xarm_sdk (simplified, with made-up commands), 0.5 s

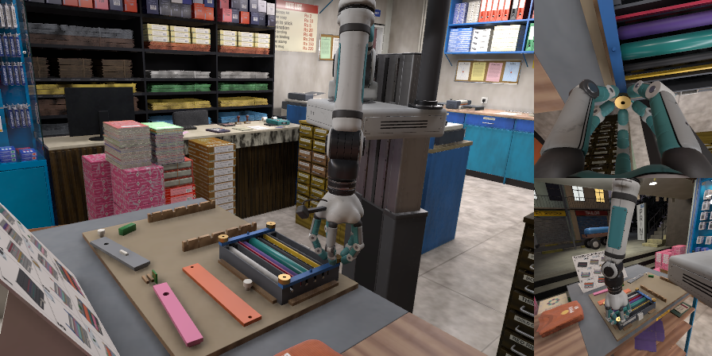R 283 370 80, 0 0 -100, -69 -73 0, 31, tips 0 -24 146, 22 -7 147, 13 19 147, -14 19 147, -22 -7 146. Base. Camera 689 1080 485, -30 -91 -27, -95 31 2
arm.set_servo_cartesian([282.8, 369.9, 80.3, -179.9, -0.2, -43.5])
arm.set_gripper_position(165)
arm.move_thumb(0.0, -23.5, 146.3)
arm.move_index(22.4, -6.9, 146.6)
arm.move_middle(13.4, 19.1, 146.9)
arm.move_ring(-13.6, 18.8, 146.5)
arm.move_little(-21.7, -6.8, 146.3)
base.move(0.0, 0.0, 0.0)

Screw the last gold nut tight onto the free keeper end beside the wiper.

arm.set_servo_cartesian([282.9, 369.5, 79.3, -180.0, -0.1, -41.6])
arm.set_gripper_position(164)
arm.move_thumb(0.0, -24.2, 146.4)
arm.move_index(22.3, -6.8, 146.6)
arm.move_middle(13.3, 19.0, 146.9)
arm.move_ring(-13.4, 18.7, 146.4)
arm.move_little(-21.5, -6.8, 146.3)
